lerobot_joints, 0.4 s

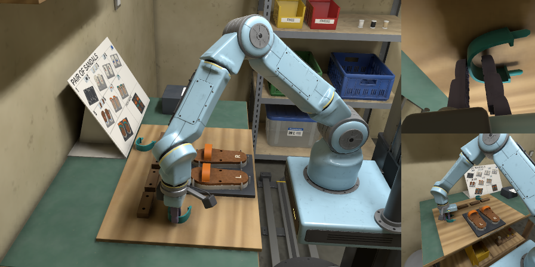R joints -9 43 32 101 -45 52 52, 511 265 34, 0 0 -100, -15 -99 0, 15. Torso joints 509. Camera 412 987 718, 5 -86 -52, -100 -6 2
{"j1.pos": -8.8, "j2.pos": 43.1, "j3.pos": 31.9, "j4.pos": 101.3, "j5.pos": -44.7, "j6.pos": 51.6, "j7.pos": 51.6, "grip.pos": 21, "t1.pos": 508.6}

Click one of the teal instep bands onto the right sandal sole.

{"j1.pos": -9.1, "j2.pos": 43.3, "j3.pos": 31.9, "j4.pos": 101.0, "j5.pos": -44.7, "j6.pos": 51.8, "j7.pos": 51.6, "grip.pos": 21, "t1.pos": 508.6}
